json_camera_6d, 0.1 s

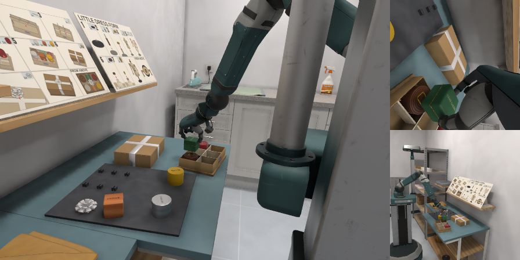R -12 34 962, 12 69 71, -94 -16 31, 31, tips 15 15 124, 15 77 126, 6 45 63. Base. Camera 439, 6 -95 -30
{"arm": {"position": [-0.012, 0.034, 0.962], "rotation": [-0.331, 0.705, -0.628, -0.936, -0.159, 0.314], "gripper": 0.031, "thumb": [0.015, 0.015, 0.124], "index": [0.015, 0.077, 0.126], "middle": [0.006, 0.045, 0.063]}, "base": [0.000, 0.000, 0.000]}

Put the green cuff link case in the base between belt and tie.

{"arm": {"position": [-0.012, 0.034, 0.961], "rotation": [-0.330, 0.705, -0.627, -0.936, -0.159, 0.314], "gripper": 0.016, "thumb": [0.015, 0.023, 0.124], "index": [0.016, 0.068, 0.125], "middle": [0.006, 0.045, 0.063]}, "base": [0.038, 0.000, 0.000]}
